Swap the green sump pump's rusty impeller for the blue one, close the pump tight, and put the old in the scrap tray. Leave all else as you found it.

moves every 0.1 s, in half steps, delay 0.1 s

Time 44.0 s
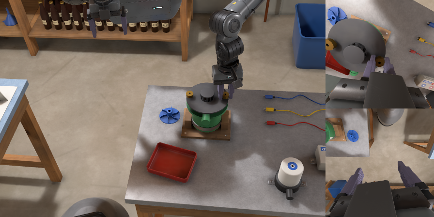C548 R440707524500600500400500493094e366640536 L537753488500600500596500527024e583666543

L498500500502388500500e494488500
L498500500500388500500
L498500500500388500500e502506498
L498498500502388500500e496490500
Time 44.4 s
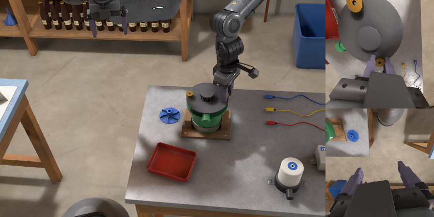C548 R440707525500600500400500493094e366640536 L537753488500600500542500591024e583665543

L498498500500386500500
L498496500500386500500e502504500
L498496500500388500500e494488502
L498494500500388500500
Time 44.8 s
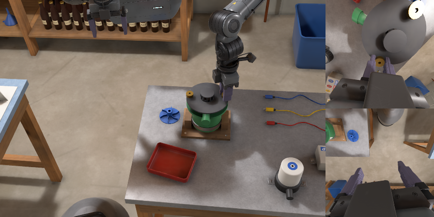C548 R440707525500600500400500493094e366640536 L537753488500600500458500591024e582664543

L498494500500388500500e502502500
L498492500500388500500e500494502
L500496500500388502500e496490502
L500500500500394502500
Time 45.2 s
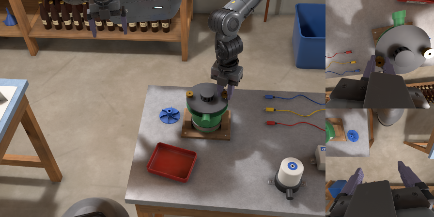C548 R440707525500600500400500493094e366640536 L537752488500600500404500527024e582664543

L500500500500434500500
hold
hold
L500500500500500500500
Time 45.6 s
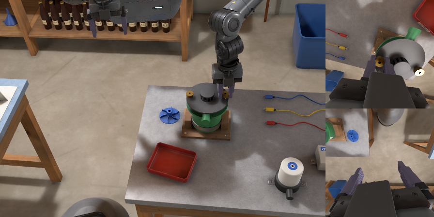C548 R440707525500600500400500493094e366640536 L537752488500600500400500498024e583665543

hold
L500496500
L500482500
L504466500500502500500
L516468501500512500500e499476516
L534480502500526500500e505476524
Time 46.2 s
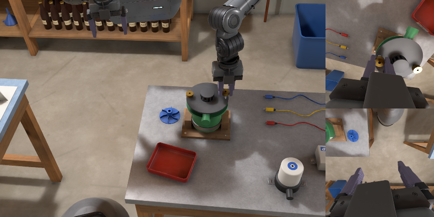C548 R440707525500600500400500493094e366640536 L537747488500600500400500500024e583662545

L560508503500558500500e520496527
L580538501500588500500e530516526
L576564504500602500500e527526518
L562578504500608500500e523532509
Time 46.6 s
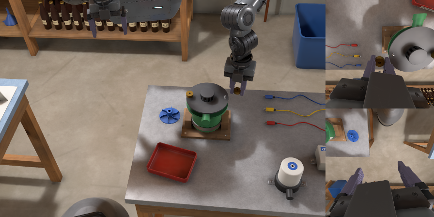C548 R440707525500600500400500493094e366640536 L552752489499600500413499549024e588664551

L544588502500610500500e524552499
L528590500498608498500e524568491
L514586501498610500500e517566489
L508578500498608500500e509552489
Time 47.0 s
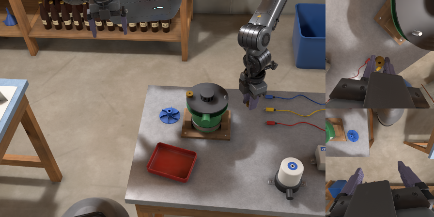C548 R440707525500600500400500493094e366640536 L560771489500600501478499598024e592676549

L504568500500598500500e505546490
L500558500500580500500e503542490
L500550500498548500500e504538494
L500542500498520500500
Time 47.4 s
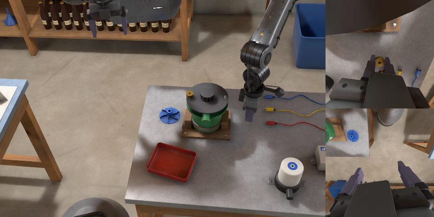C548 R440707525500600500400500493094e366640536 L561786489500600501544499590024e593686547

L500532502500506500500
L500522500500502500515
L500510500500500500500
hold
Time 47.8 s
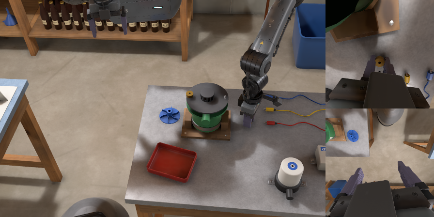C548 R440707525500600500400500493094e366640536 L561792489500600500549500587025e593688546

hold
L500500500
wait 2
L500482500
L500462500500504500500
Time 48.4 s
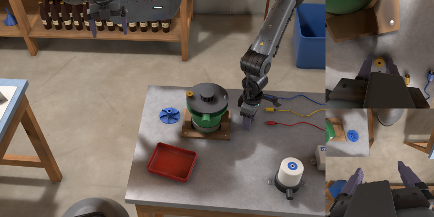C548 R440707525500600500400500493094e366640536 L561792489500600500548500588039e593688546

L500442500500520500500
L500424498500542500500
L500410498500572500500
L498402500500594500500e497446518
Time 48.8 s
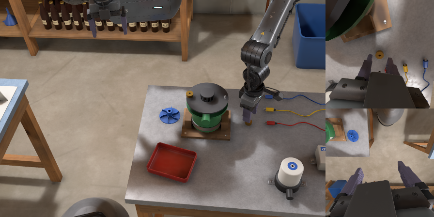C548 R440707525500600500400500493094e366640536 L561778489500600500568500573039e594681550

L490402501502602500500e491442513
L478404501502604500500e486448507
L460410500500606500500e480448501
L444420501500606500500e466434496
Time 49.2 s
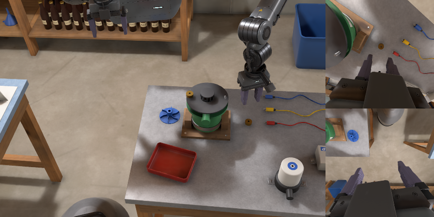C548 R440707525500600500400500493094e366640536 L557756489500600500600500504039e591669552

L428436504502606500500e457432488
L416448505502606500500e455446483
L408462503500606500500e453458477
L404474503500604502500e450464475
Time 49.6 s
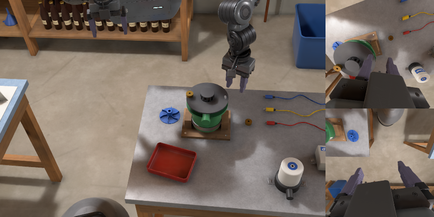C548 R440707525500600500400500493094e366640536 L541742490500600500571500429039e581656548

L402478504500604502500e446464473
L404482503500604500500
L408486503500604500500
L414490505500602502500
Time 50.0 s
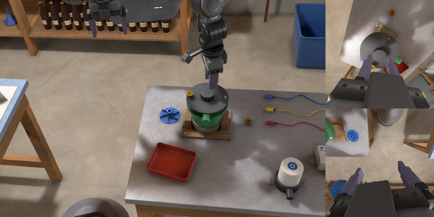C548 R440707525500600500400500493094e366640536 L519737491500600500497500400039e568649542

L434500504500582502500
L456508502500556500500
L478508501500528500500
hold
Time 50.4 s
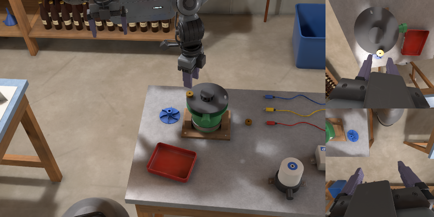C548 R440707525500600500400500493094e366640536 L506738492500600500445500416039e561647539

hold
hold
hold
hold
L500518500500516500500
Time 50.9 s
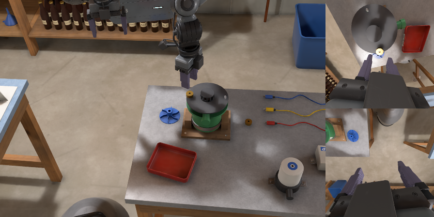C548 R440707525500600500400500493094e366640536 L506738492500600500445500417039e561647539

L500538500500532500500
L500546500500534500500
L500546500500530500500
L500542500500518500500
